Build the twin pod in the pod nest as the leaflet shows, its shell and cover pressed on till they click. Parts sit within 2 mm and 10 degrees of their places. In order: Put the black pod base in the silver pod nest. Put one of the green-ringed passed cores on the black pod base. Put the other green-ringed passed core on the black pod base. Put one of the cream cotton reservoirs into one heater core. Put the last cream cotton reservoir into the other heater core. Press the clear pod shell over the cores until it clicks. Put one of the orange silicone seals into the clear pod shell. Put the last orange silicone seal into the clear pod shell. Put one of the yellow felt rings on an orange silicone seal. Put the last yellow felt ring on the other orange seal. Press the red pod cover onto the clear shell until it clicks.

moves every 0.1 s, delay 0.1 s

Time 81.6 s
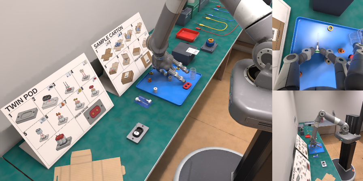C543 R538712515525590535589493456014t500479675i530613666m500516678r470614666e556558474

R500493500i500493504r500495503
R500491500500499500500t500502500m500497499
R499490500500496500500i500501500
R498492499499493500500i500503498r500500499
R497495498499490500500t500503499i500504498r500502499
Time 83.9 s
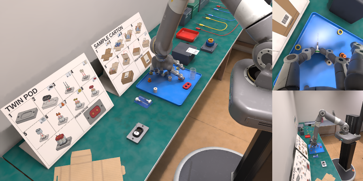C543 R535712514513590541599493485015t500479676i530609669m500517678r470609669e556556472

Rt500495500m500504500r500499500
Rt500493500i500504497m500508500r500504497
Rt500492501i500510493r500510492
R500500500t500492501i500512491r500513491
Rt500492501i500511492r500511492
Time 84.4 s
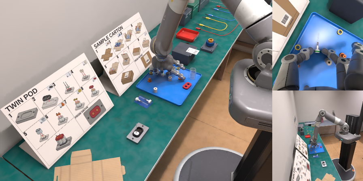C543 R535712514513590541599493485028t500474675i530615665m500524678r470614665e556556472

Ri500507494r500507495
Rr500503497
Ri500502498
R500498500r500503497
R500493500t500498501i500501499
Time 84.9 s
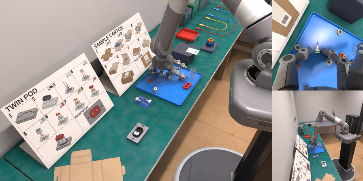C543 R535711514513590541599493485035t500468676i530624658m500526678r470621660e556556472

R500486500499500501500t500503500
R500479500498500503500t500505500
R501477502495500509500r500504496e530477503
R502480502491499518500e545475509
R504485503490498521500
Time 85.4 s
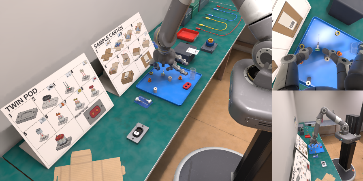C543 R535701514499594534599506486031t500471676i530624657m500526678r470622660e569545472

R504489501491498518500
R502492500492497514500
R501493501492497513500
R502493502491497515500
R503491503488494517500e543505516
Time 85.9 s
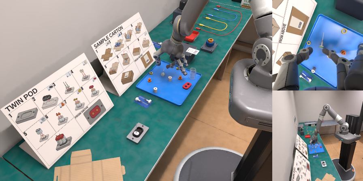C543 R535696514471594519594532487031t500472676i530624657m500526678r470622660e593543480

R502491504485492515500e516503506
R499494503484492508500e488504501
R500498502483492502500e473507500
R500500503482492495500
R499501503482492489500
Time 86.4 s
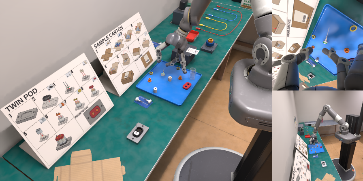C543 R535693515458590490591541489031t500472676i530624657m500526678r470622660e591544481

R497503503481493485500
R498505503481494482500
R499506503483496482500
R499507502485497484500
R499507502486498487500
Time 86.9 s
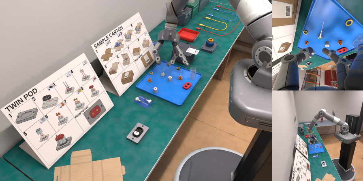C543 R535695516489588453599506490031t500472676i530624657m500526678r470622660e567563485

R499508502488499490500
R499509501489499493500
R499509500491500496500
R500509500495500498500
R500509500498500500500
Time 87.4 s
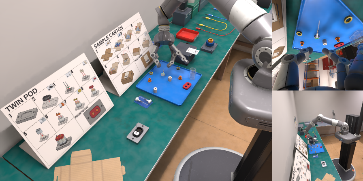C543 R535699517500579439599493491031t500472676i530624657m500526678r470622660e563579490

R500506500
hold
R500500500500500500500
hold
R500501499
R500505499500501500500
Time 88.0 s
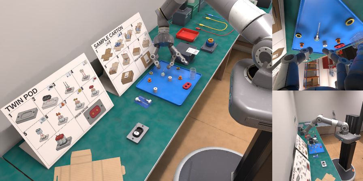C543 R535701517500579438599493491031t500472676i530624657m500526678r470622660e563581491

R500510499500502500500
R500515500500502500500
R500517500500503500500
R500517499
R500514500
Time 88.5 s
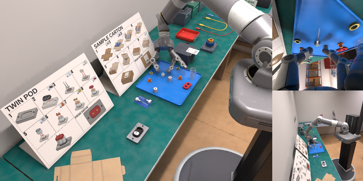C543 R535708516497578438599493487031t500472676i530624657m500526678r470622660e563585492

R500510500
R500507500
hold
hold
Rt500504500m500496500r500503497
Rt500505500m500495500
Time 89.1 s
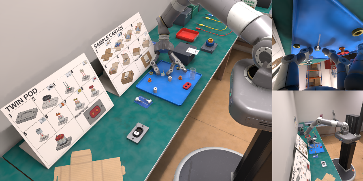C543 R535712516497578438599493487030t500472676i530624657m500526678r470622660e562589493

Rt500505500m500495500
Rt500505500m500495500
Rt500505500m500495500
Rt500505500m500495500
Rt500505500m500495500
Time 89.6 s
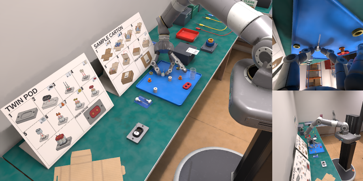C543 R535712516497578438599493487018t500478676i530624657m500519678r470621660e562589493

Rt500502499i500499501m500496498r500503497
Rt500504498i500494505m500492496r500500499
Rt500505498i500493506m500491496r500495504
Rt500506498i500492506m500491497r500493505
Rt500505498i500492506m500493498r500495504
